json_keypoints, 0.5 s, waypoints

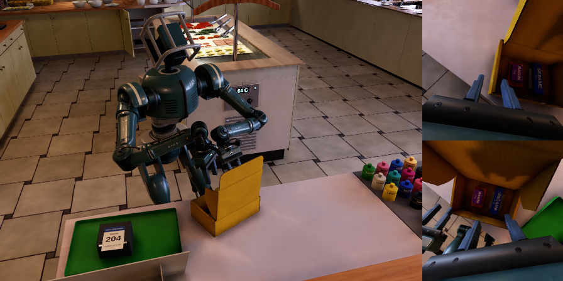R 494 -115 966, 15 13 -98, 47 -88 -5, 53. L 458 63 869, 66 1 -75, 1 -100 0, 38. Base. Camera 1406 -795 1790, -69 52 -50, 61 79 -2
{"right": {"points": [475.9, -130.7, 1083.2, 477.3, -82.8, 967.3, 511.4, -147.0, 964.0]}, "left": {"points": [379.3, 62.7, 959.4, 458.6, 34.4, 869.1, 458.1, 92.2, 869.0]}, "base": [0.0, 0.0, 0.000]}

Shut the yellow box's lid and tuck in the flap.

{"right": {"points": [498.4, -149.0, 1183.0, 492.8, -87.9, 1073.6, 555.7, -124.2, 1074.3]}, "left": {"points": [377.4, 57.2, 957.2, 457.8, 29.5, 867.6, 457.2, 87.3, 867.9]}, "base": [0.1, 0.0, 0.000]}
